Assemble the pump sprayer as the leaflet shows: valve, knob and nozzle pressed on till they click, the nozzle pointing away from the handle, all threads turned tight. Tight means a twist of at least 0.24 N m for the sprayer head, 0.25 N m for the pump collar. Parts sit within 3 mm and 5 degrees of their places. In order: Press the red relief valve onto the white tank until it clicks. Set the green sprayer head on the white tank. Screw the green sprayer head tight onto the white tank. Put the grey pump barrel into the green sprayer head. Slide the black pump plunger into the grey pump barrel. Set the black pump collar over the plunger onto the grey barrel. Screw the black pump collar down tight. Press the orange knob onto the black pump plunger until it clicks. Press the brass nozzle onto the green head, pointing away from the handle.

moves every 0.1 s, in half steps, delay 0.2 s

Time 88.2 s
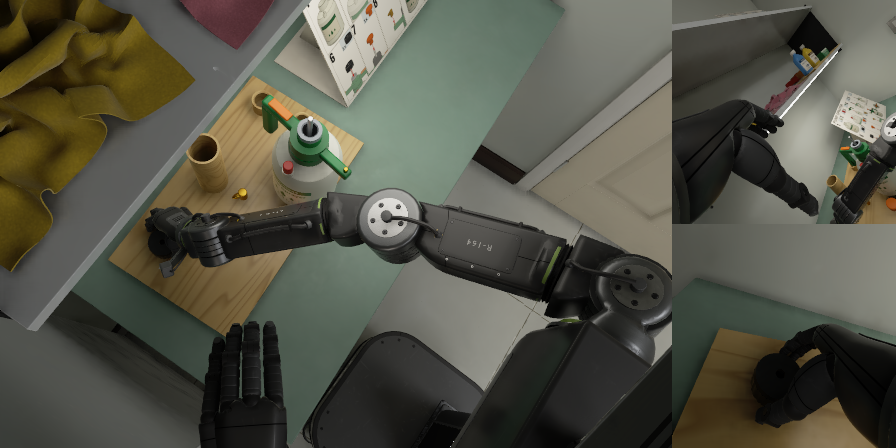C573 R441753312472594480441500581066t512500605i520578605m505578605r491534556l482533550e538684302 L495625249497582557504557418081t513510603i518411604m503410605r489410602l476412586e481637140

hold
R506496499
hold
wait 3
Rt500504500i500496500m500495500
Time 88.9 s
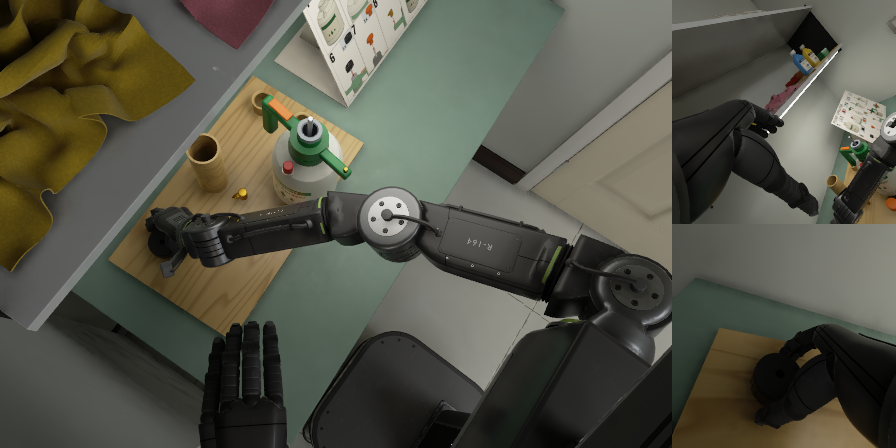C573 R442753312472594480441500581066t512500605i520578605m505578605r491534556l482533550e538684302 L495625249497582557504557418081t513510603i518411604m503410605r489410602l476412586e481637140

hold
Rt500504500i500496500m500495500
Rt500504500i500496500m500495500
Rt500504500i500495500m500495500
Rt500504500m500495500
